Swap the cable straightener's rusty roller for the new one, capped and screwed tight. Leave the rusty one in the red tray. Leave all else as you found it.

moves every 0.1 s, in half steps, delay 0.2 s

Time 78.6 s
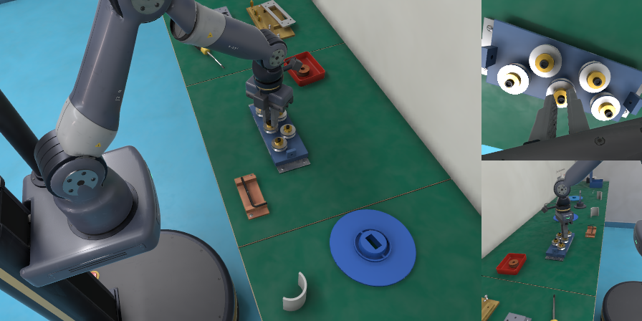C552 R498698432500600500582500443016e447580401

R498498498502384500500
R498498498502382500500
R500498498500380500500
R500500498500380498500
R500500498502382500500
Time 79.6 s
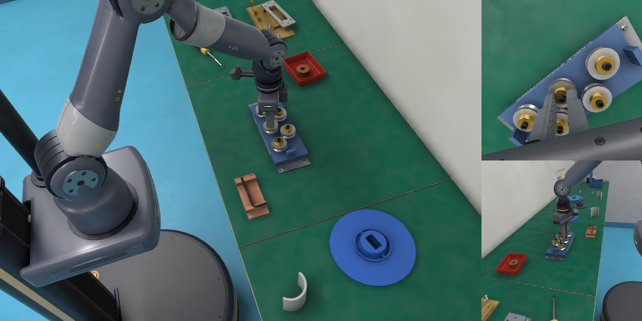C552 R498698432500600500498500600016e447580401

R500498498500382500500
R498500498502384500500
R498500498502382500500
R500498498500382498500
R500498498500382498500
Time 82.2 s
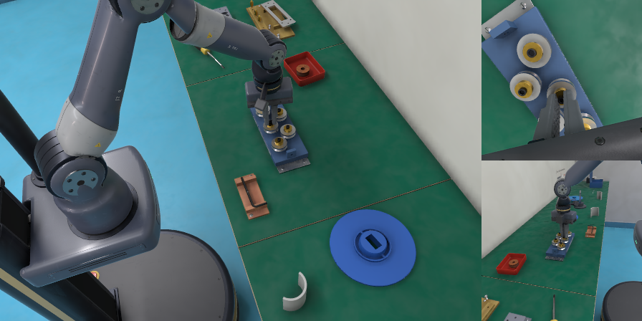C552 R498699432500600500400500505009e447580401

R500498498500620500500
R498498498500620500500
R498498498500620500500
R498498498500618500500
R500498498500616500500
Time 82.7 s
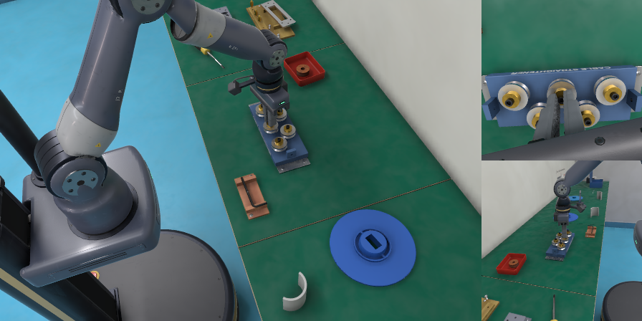C552 R498699432500600500460500592009e447580401

R500498498500618502500
R500498498500618502500
R500498498498618500500
R500498498498618500500
R500498498500616500500
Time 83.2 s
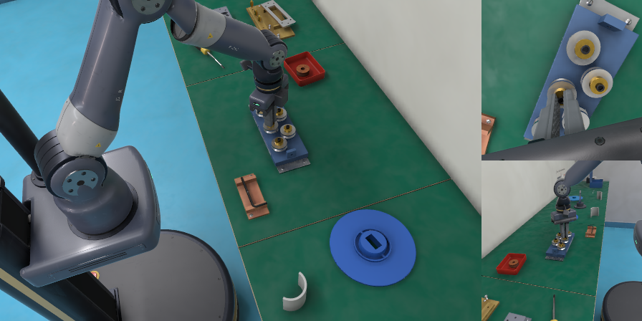C552 R498699432500600501564500577009e448580401

R500498498500618500500
R500498498500620500500
R500498498500618500500
R500498498500604500507
R500498498500522500500
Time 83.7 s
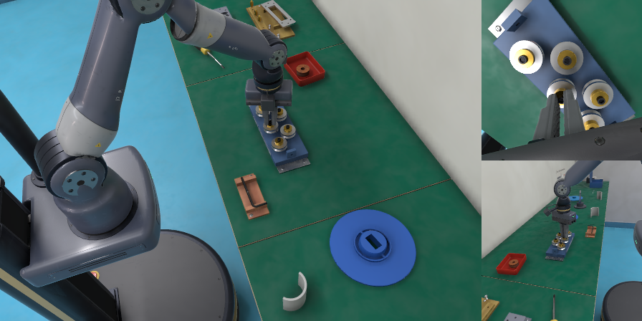C552 R498699432500600500597500477009e448580401

R500498498500436500500
R498500498500396500500
R498500500500390500500
R498498500500388500500
R498498498502386498500
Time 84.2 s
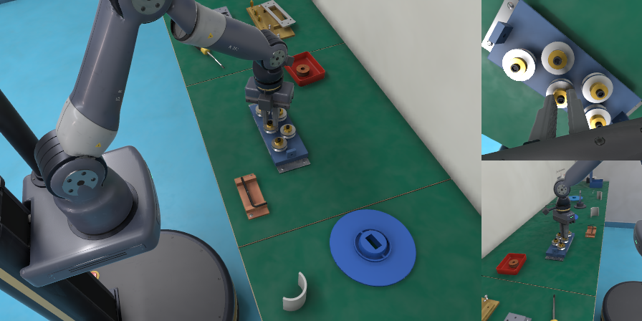C552 R498699432500600500598500478016e448580401

R498498498502388498500
R498498498500388500500
R498498498500386500500
R500500498500388500500
R500500498500390500500
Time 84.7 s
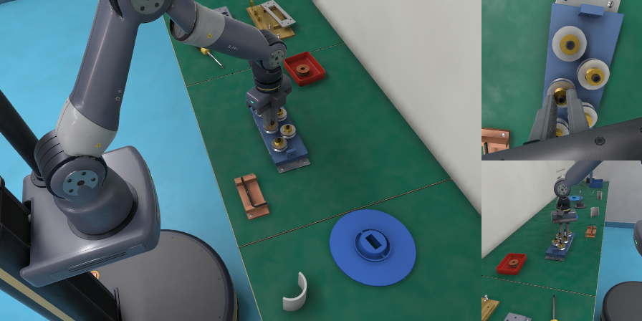C552 R498698432500600500568500574016e447580401

R498498500502388500500
R498498500502388500500
R500498498500388498500
R500498498500386498500
R498498498500386500500
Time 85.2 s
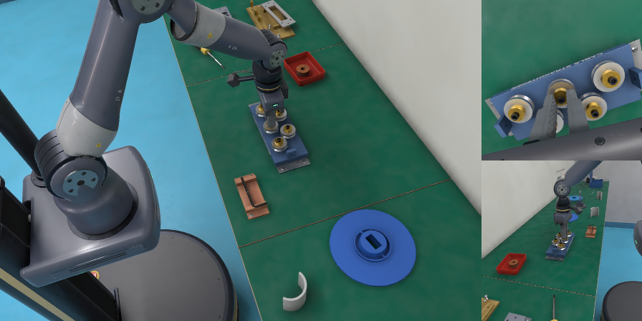C552 R498699432500600500470500595016e447580401

R498500498500388500500
R498500498502390500500
R498498498502388500500
R500498498500388498500
R500498498500386498500
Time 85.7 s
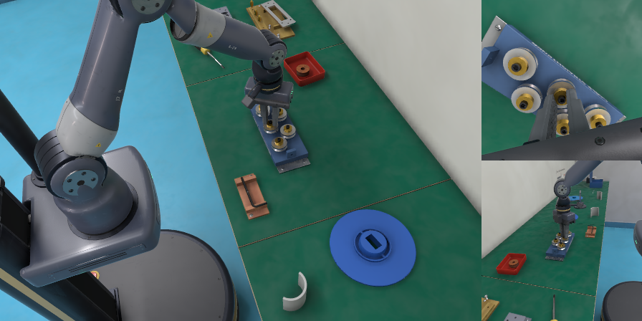C552 R498699432500600500402500521016e448580401

R498498498500390500497
R498498498500390500500
R500500500500396500497
R500500500502434500500
R498498498502478500497
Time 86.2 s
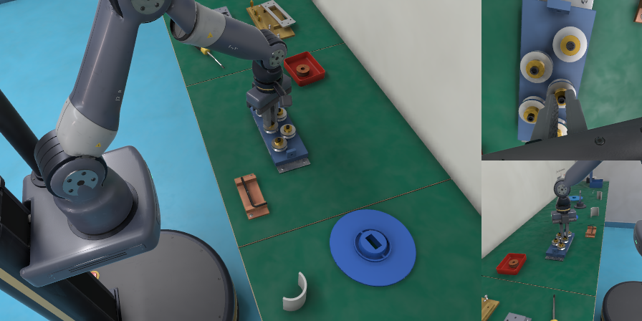C552 R498698432500600500433500426013e447580401

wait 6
R498496498
hold
hold
R498496498500546500500
R498496498498592500500
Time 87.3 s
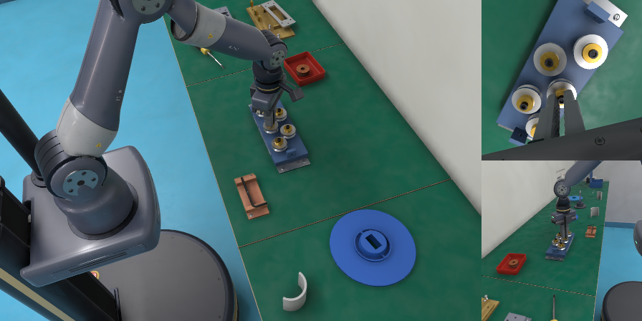C552 R498699432500600500457500410009e448580401

R498496498498608500500
R498496498500612500500
R498496498500612500500
R498496498500614500500
R498496498500612502500
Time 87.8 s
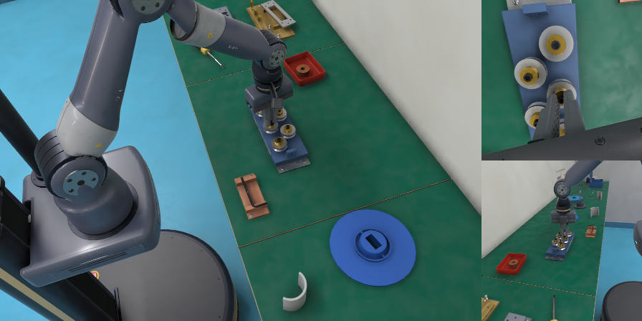C552 R498699432500600500407500463009e447580401

R498496498500612502500
R498496498500612500500
R498496498500610500500
R498496498500612500500
R498496498500612502500
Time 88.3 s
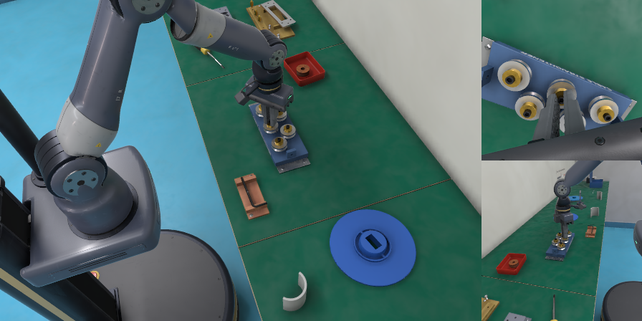C552 R498699432500600500422500563009e447580401

R498496498500610502500
R498496498500612500500
R498496498500612500500
R498496498500610502500
R498496498500612502500
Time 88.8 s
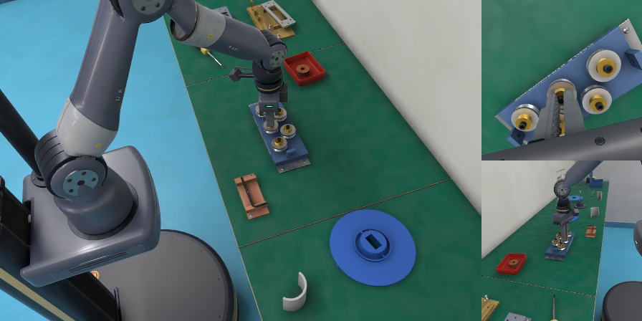C552 R498699432500600500516500599009e447580401

R498496498498612500500
R498496498498614500500
R498496498500612500500
R498496498500612500500
R498496498500604500507
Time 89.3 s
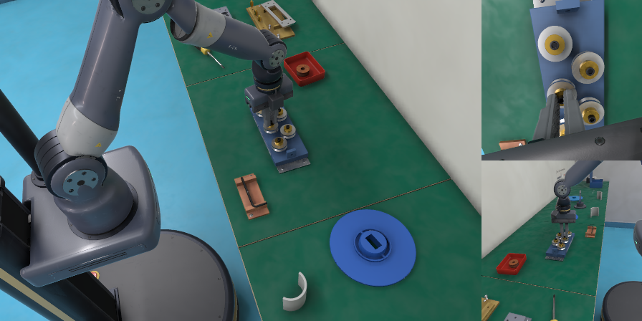C552 R498699432500600500594500535009e447580401

R498498498500566500500
hold
hold
R498498498500492500500
R498498498500456500500
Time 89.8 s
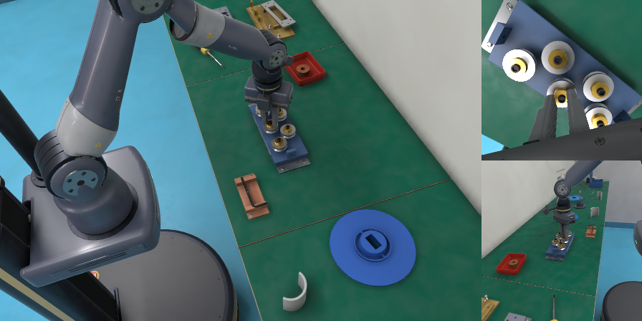C552 R498699432500600500594500466016e447580401

R500498498500418500500
R500498500500400500500
R498498500502404500484
R498500498502438500500
R500500498500478500500
